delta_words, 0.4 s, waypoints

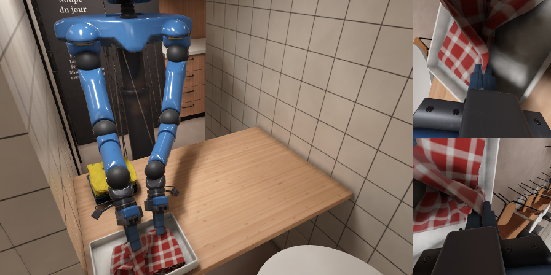R -221 724 525, 29 75 -60, 55 -64 -53, 7. L -165 788 634, 12 74 -66, -55 61 58, 4. Base. Camera 829, 1 52 86, 100 -1 0

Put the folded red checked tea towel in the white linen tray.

R left 8 down 8 away 15 tipaway 2 cw 2 close 1 L left 4 down 7 away 13 tipaway 3 cw 2 tipright 1 close 4 B500500500
